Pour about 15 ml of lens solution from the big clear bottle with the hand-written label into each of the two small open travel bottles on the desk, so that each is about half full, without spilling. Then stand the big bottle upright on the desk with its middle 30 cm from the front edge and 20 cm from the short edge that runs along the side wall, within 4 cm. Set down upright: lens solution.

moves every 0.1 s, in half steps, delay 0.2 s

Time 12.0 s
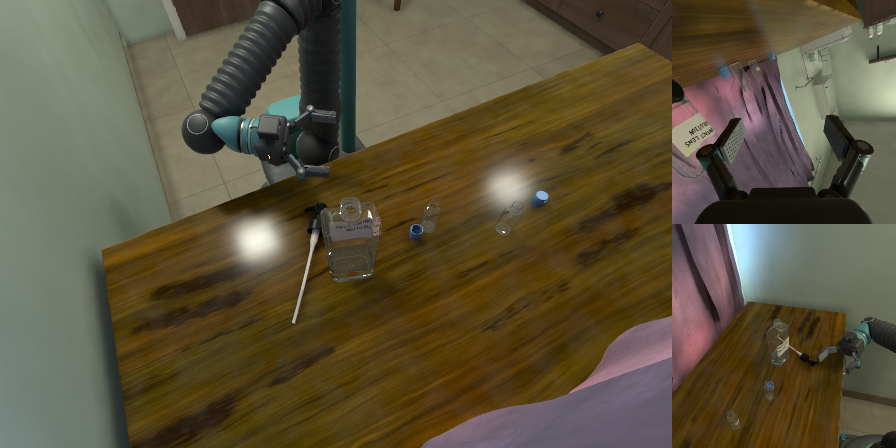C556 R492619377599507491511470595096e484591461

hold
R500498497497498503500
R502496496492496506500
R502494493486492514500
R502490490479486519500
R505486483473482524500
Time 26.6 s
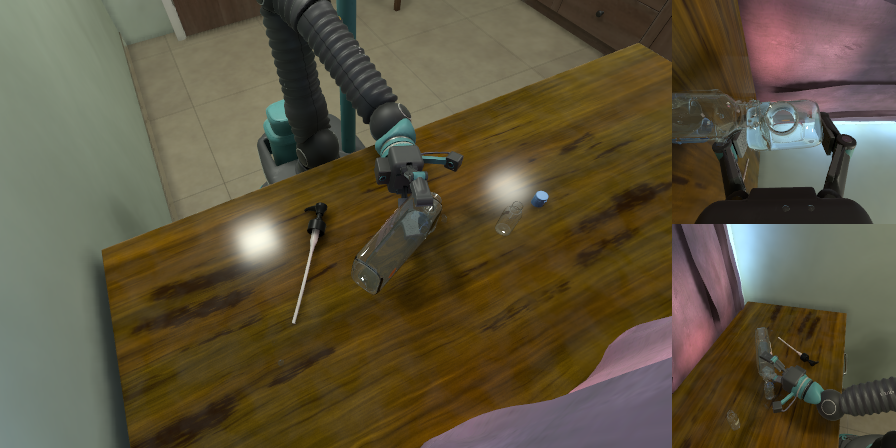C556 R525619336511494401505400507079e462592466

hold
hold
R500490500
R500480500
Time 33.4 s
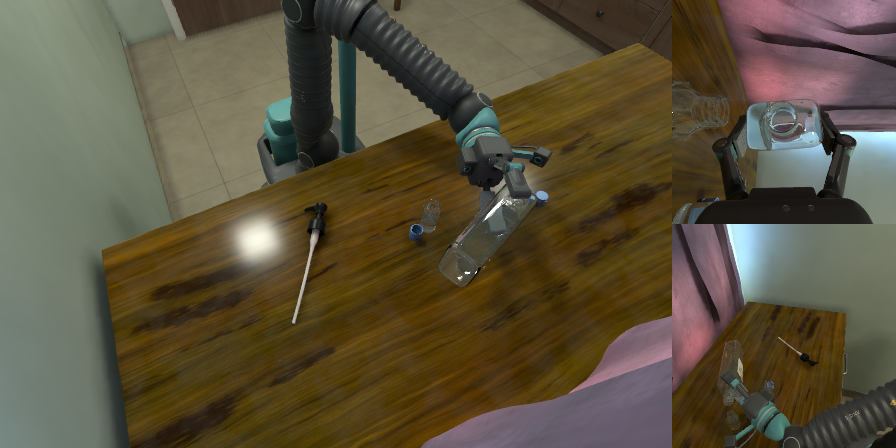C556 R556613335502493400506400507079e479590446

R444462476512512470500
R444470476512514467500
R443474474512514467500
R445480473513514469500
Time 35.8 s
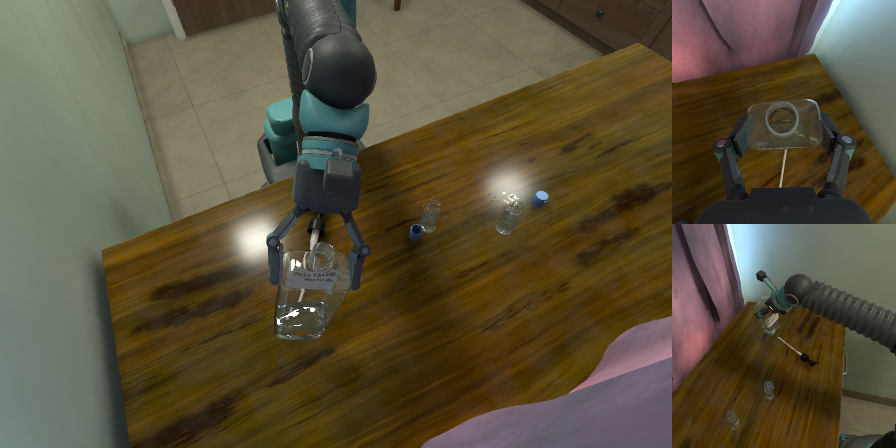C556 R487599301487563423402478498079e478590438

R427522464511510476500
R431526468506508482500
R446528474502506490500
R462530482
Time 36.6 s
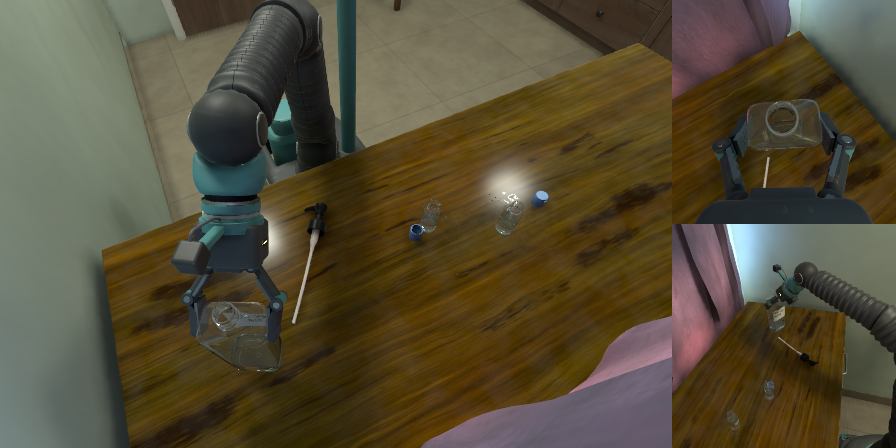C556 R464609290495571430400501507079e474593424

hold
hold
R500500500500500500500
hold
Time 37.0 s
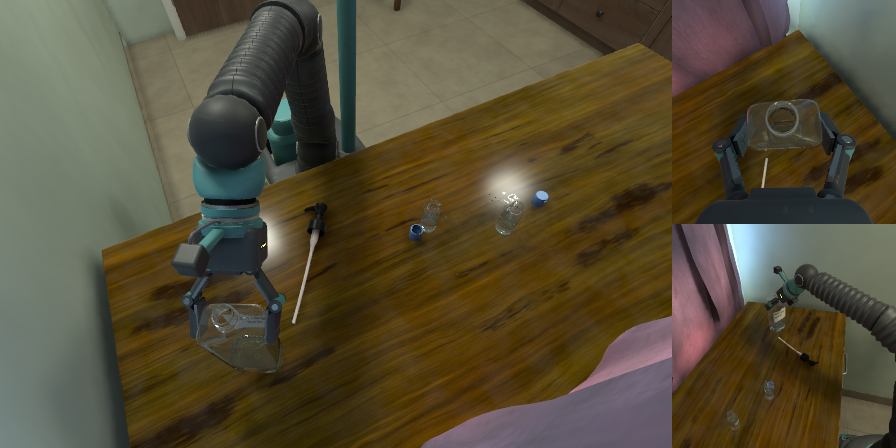C556 R464610290495571430400501507079e474593424

hold
hold
R500500500500500500517
hold
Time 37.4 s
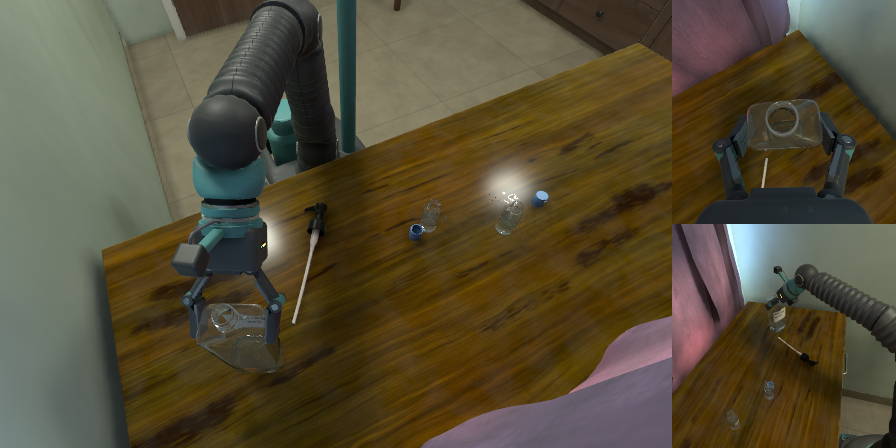C556 R464610290495571430400501507079e474593424

hold
hold
hold
hold
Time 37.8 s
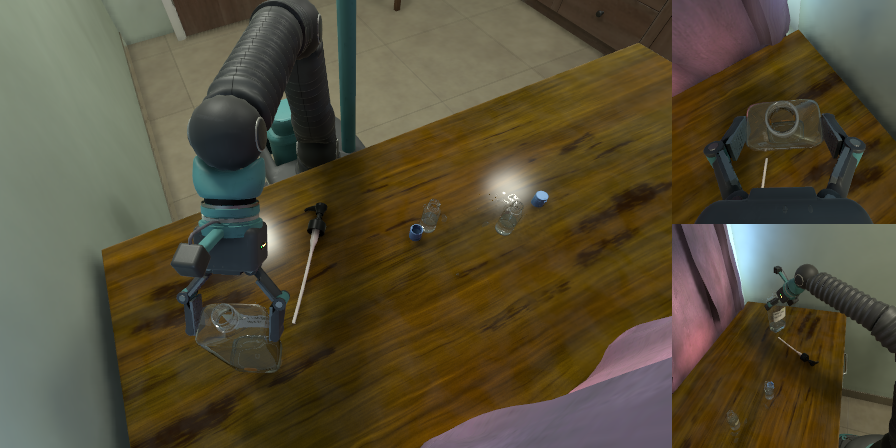C556 R464610290495571430400501507094e474593424

hold
R502494506502500499500
R501484514
R501468527
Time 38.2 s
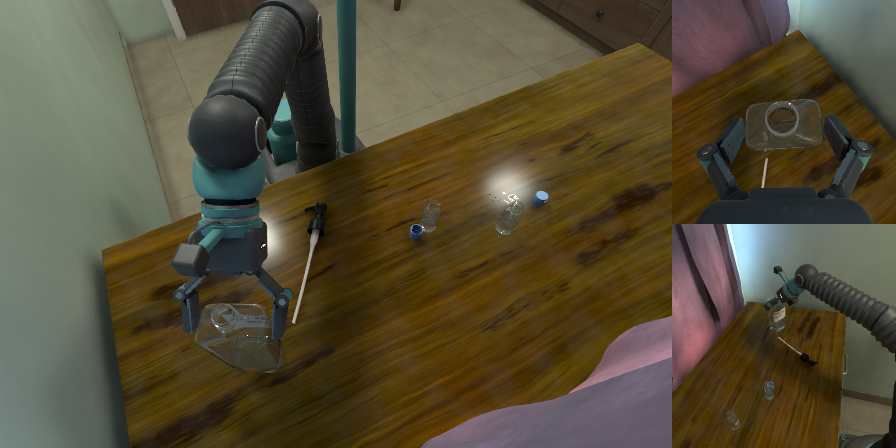C556 R464610291496571430400501507096e474593424

R503454539
R503442549
R504436556
R503436554
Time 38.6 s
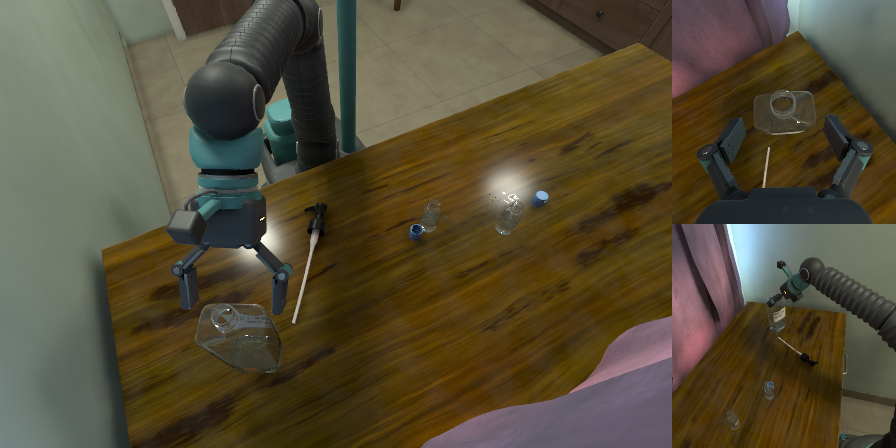C556 R464602297496571430400501507096e474592428

R503444549
R502458537
R501470527
R500484513
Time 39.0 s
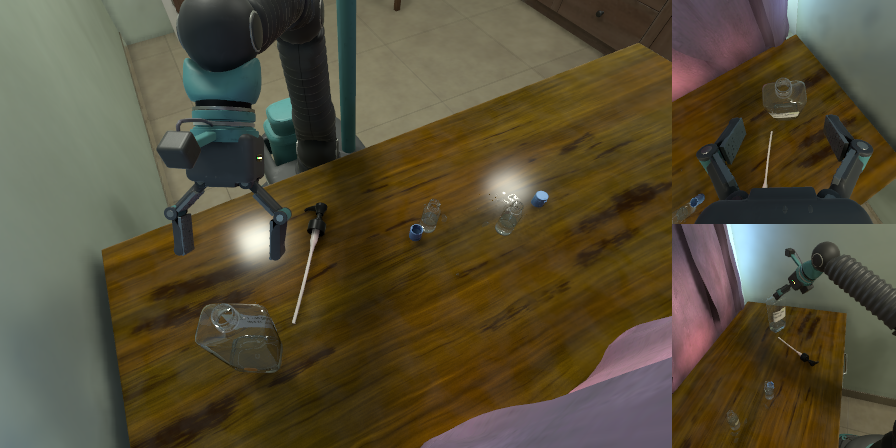C556 R465590308496571430400501507096e475591434

R501494504
R500500500
R500500500501498502500
hold
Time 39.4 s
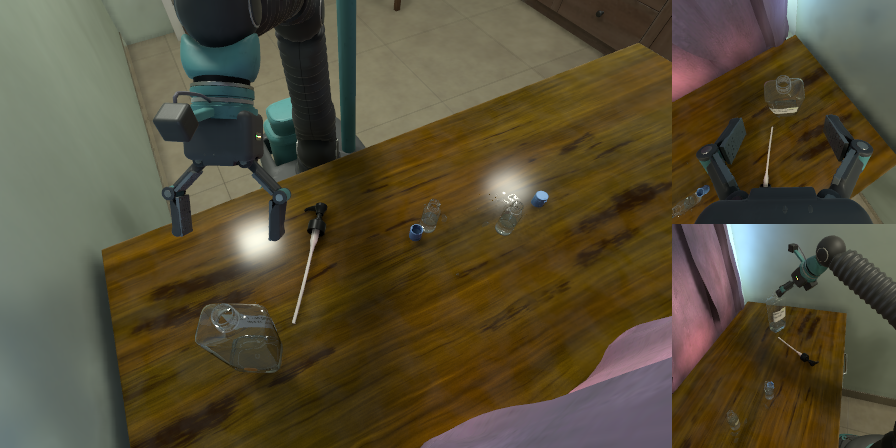C556 R465587310496571430400501507096e475591436

R500500500500500500500
hold
hold
hold
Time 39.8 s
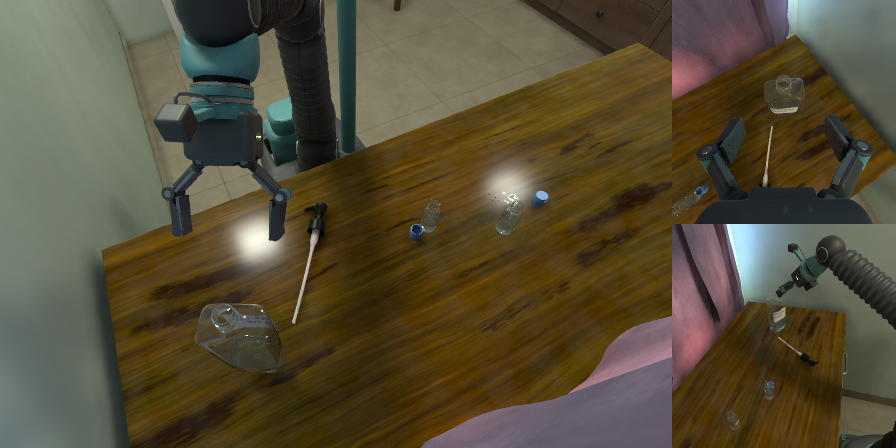C556 R465587310496572430400501507096e475591436

hold
hold
hold
hold
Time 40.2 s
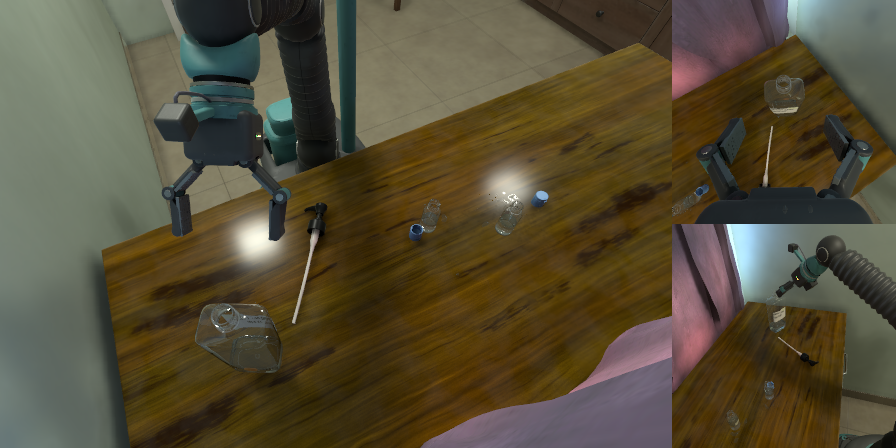C556 R465587310496572430400501507096e475591436

hold
hold
hold
hold
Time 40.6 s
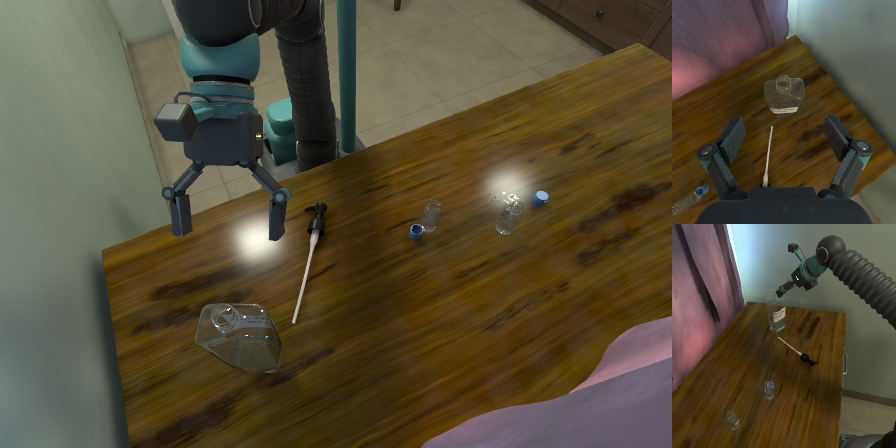C556 R465587310496572430400501507096e475591436

hold
hold
hold
hold
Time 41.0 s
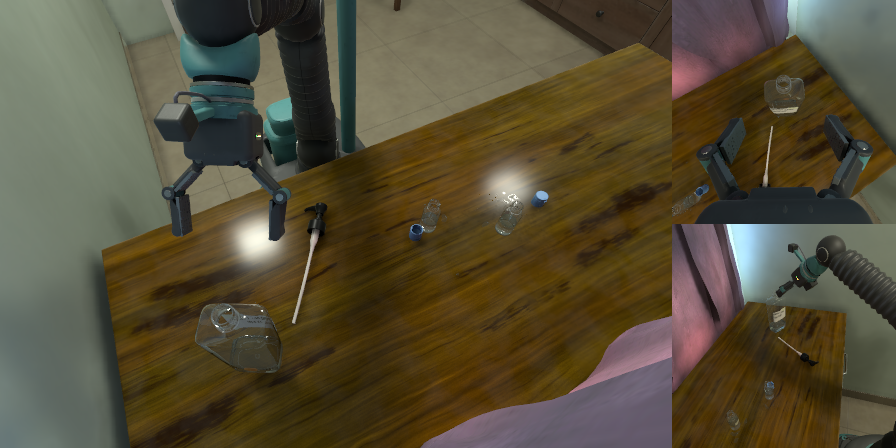C556 R465587310496572430400501507096e475591436

done
